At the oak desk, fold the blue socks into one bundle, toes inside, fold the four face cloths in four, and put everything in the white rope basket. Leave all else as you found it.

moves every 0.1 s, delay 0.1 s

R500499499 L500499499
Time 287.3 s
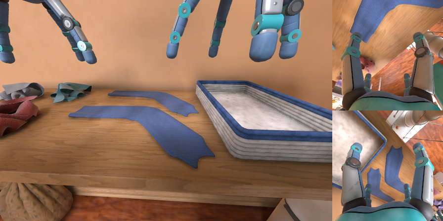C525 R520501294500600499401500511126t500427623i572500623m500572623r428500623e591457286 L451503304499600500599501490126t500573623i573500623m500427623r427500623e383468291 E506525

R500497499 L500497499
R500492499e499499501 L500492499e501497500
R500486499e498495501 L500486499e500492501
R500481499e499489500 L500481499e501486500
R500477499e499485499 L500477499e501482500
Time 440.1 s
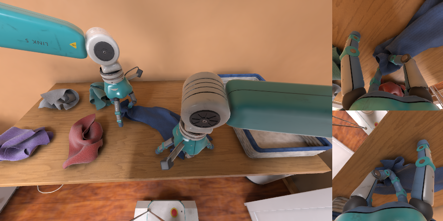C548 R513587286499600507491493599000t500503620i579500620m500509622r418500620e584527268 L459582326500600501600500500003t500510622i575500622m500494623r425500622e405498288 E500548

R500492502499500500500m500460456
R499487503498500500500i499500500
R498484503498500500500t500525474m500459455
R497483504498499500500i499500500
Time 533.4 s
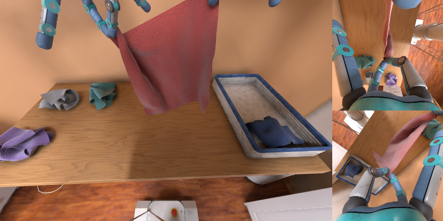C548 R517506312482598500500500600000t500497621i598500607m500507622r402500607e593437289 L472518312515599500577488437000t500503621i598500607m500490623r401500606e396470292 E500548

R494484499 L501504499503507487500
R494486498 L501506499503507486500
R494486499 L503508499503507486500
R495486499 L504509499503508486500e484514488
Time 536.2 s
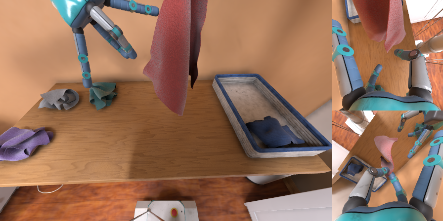C548 R511494312482598500500500600000t500497621i598500607m500507622r402500607e588431288 L478528312558582500547467418043t500528623i598500607m500472623r401500606e382487280 E500548

hold
hold
hold
L497500499501501498500
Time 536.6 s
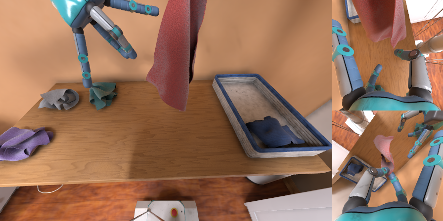C548 R511494312482598500500500600000t500497621i598500607m500507622r402500607e588431288 L478528312558582500547467418043t500528623i598500607m500472623r401500606e382487280 E500548

L494501499503503495500
L491502499504504492500
R499498499 L490502499505505490500
L489504499506506489500
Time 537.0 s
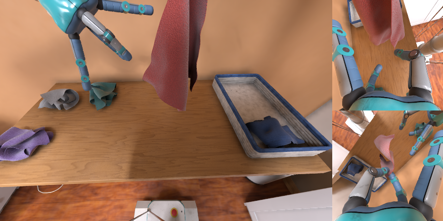C548 R511494312482598500500500600000t500497621i598500607m500507622r402500607e588431288 L475529312565576500540466415043t500528623i598500607m500472623r401500606e379489277 E500548

L488506499507506487500
L488507500508507486500
L489507500508507487500
L491507499508506487500
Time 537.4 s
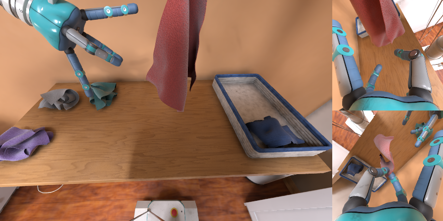C548 R511494312482598500500500600000t500497621i598500607m500507622r402500607e588431288 L470531312578563500525470408043t500528623i598500607m500472623r401500606e373496267 E500548

L492508499508504486500
L493509500509503486500
R500499499 L493510500510503486500
L494510499510503486500
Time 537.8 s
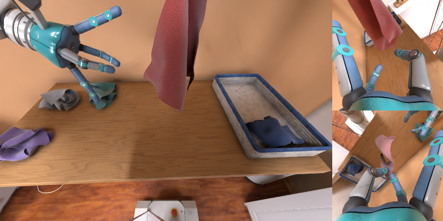C548 R511494313482598500500500600000t500497621i598500607m500507622r402500607e588431288 L467536312591542502512479403043t500528623i598500607m500472623r401500606e372510256 E500548

L494511499509503486500
L495512500509503487500
L496512500509503487500
L497510500509503488500e528535483
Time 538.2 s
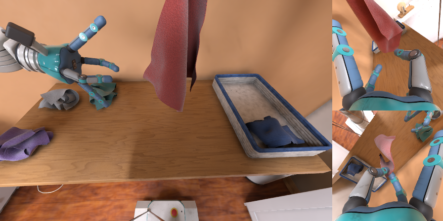C548 R511494313482598500500500600000t500497621i598500607m500507622r402500607e588431288 L465540312597525502505489401043t500528623i598500607m500472623r401500606e376519250 E500548

L498508500508503489500e551548478
L500505500508502491500e569550480
L499506499504501494500e573538485
L499506498e549521492
